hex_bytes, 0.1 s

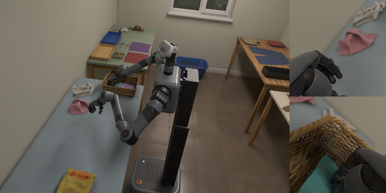R -211 1262 1944, 5 100 0, -100 5 7, 0, tips 16 36 124, 24 52 125, 6 54 125, -13 49 122. L -262 1135 1393, 1 100 1, 87 0 -48, 35, tips 17 -21 123, 26 -73 124, 6 -73 124, -15 -73 121. Base. Camera 2098, 5 57 82, 100 -9 0

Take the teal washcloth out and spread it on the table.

8058067FE7F57FF7FDFFF8078157F37FF7F07F6800800800800800800800800800800800800A1A800800800800800800800800800800800800800800800
